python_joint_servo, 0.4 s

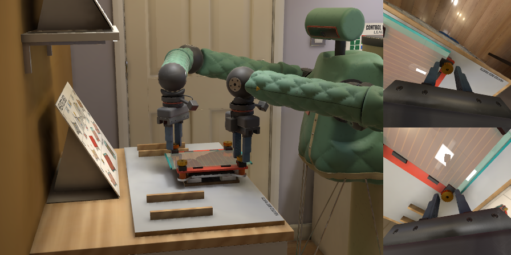R joints 104 -2 -93 80 -76 89 -60, 718 302 90, 0 0 -100, 63 78 0, 37. L joints -30 99 43 127 103 -95 61, 544 469 91, 0 0 -100, -31 95 0, 37. Torso joints 485. Base. Camera 872 1803 501, -13 -96 -23, -99 14 -1
right.servo_j([1.821, -0.026, -1.630, 1.394, -1.318, 1.546, -1.052])
right.gripper.move(0.037)
left.servo_j([-0.521, 1.719, 0.743, 2.220, 1.794, -1.661, 1.064])
left.gripper.move(0.037)
torso.move(0.485)
base.move(0.000, 0.000, 0.000)

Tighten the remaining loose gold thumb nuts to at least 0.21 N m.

right.servo_j([1.779, -0.027, -1.574, 1.391, -1.368, 1.596, -1.921])
left.servo_j([-0.495, 1.724, 0.716, 2.219, 1.801, -1.657, 1.941])
